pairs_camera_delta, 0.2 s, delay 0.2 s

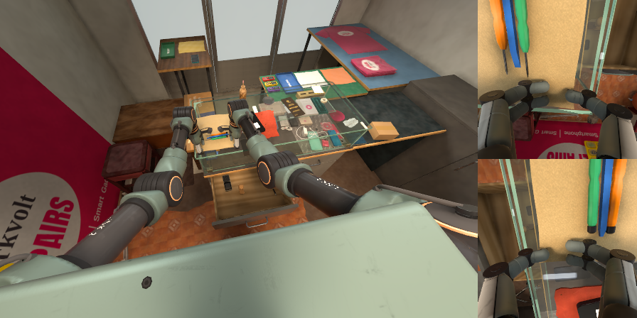R -24 -85 841, -8 50 86, -20 -86 48, 22, tips 0 -20 129, 12 19 131, -12 19 131. L -192 -58 824, 7 47 88, 20 86 -48, 21, tips 0 20 129, 12 -19 131, -12 -19 131. Base. Camera 997, 0 -52 -85

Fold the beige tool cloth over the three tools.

R: position x=+0 y=+2 z=+3 grip=-8 thumb thumb_x=+0 thumb_y=+3 thumb_z=+0 index index_x=+0 index_y=-5 index_z=+0 middle middle_x=+0 middle_y=-5 middle_z=+0 | L: position x=+0 y=+3 z=+4 grip=-10 thumb thumb_x=+0 thumb_y=-5 thumb_z=+0 index index_x=+0 index_y=+5 index_z=+0 middle middle_x=+0 middle_y=+5 middle_z=+0 | base forward=+0 left=+0 turn_left=+0.0
